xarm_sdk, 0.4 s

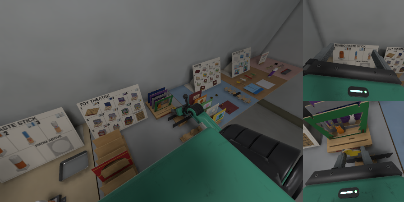R 468 -455 114, 72 0 -69, -2 -100 -3, 41. L 467 516 482, 95 -11 -29, -13 -99 -5, 110. Base. Head -30 46. Camera 122 -40 729, 60 -35 -72, -50 -86 0
right.set_servo_cartesian([467.8, -455.4, 114.0, -177.8, -46.1, -2.7])
right.set_gripper_position(316)
left.set_servo_cartesian([467.5, 516.3, 482.5, -170.1, -72.8, -16.9])
left.set_gripper_position(850)
base.move(0.0, 0.0, 0.0)
head.move(-30.2, 45.8)

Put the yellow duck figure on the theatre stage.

right.set_servo_cartesian([546.4, -449.9, 89.7, -177.5, -48.9, -3.0])
right.set_gripper_position(278)
left.set_servo_cartesian([467.5, 516.3, 482.5, -169.9, -72.9, -17.0])
